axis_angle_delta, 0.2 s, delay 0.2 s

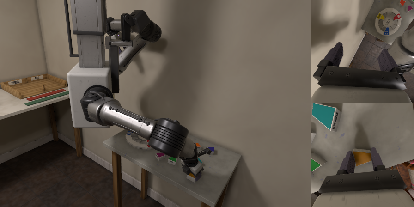R 497 -267 814, 32 20 -93, 53 -85 0, 44. L 130 374 1297, 50 -4 -87, -39 -90 -18, 94. Base. Camera 181 -1030 1534, 12 91 -41, 99 -11 5

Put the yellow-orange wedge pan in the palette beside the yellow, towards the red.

right position: -0.1 0.3 2.8; rotation: 0.01 -0.08 -1.00 1.0; gripper: 3.4
left position: 0.0 0.0 0.0
base: 0.0 0.0 0.0
